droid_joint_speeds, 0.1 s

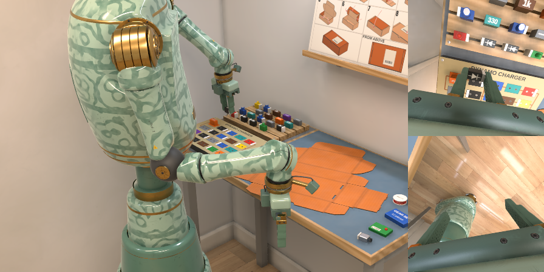R joints 6 -2 14 100 130 130 119, 362 -308 58, 0 0 -100, 0 -100 0, 110. L joints -30 78 -12 108 70 -59 83, 245 487 66, 8 6 -100, 61 -79 0, 31. Torso joints 478. Base. Camera 248 -1554 927, -5 90 -43, 100 2 -7

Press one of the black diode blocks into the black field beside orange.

[0.00, 0.00, 0.00, 0.00, 0.00, 0.00, 0.00, 0.00, 0.00, -0.32, -0.16, 0.15, -0.46, -0.14, 0.29, 0.99, -0.001, 0.000, 0.000, 0.00]
